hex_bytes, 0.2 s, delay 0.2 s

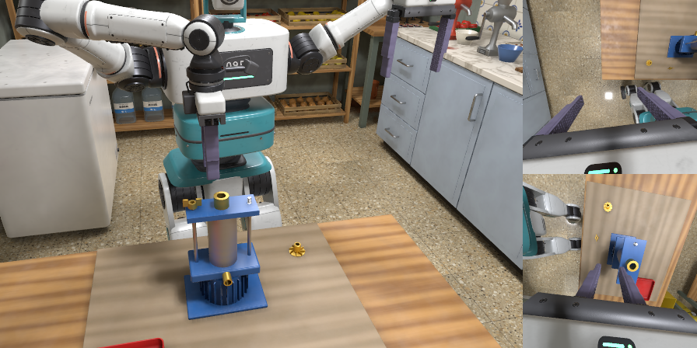R -92 430 762, 1 100 0, 23 0 -97, 43. L 348 285 980, 0 100 0, -93 0 -36, 128. Base. Camera 732, 1 50 86, 100 -2 0

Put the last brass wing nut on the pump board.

72D9019457FF7F581AAA3800800800800800800000800800800
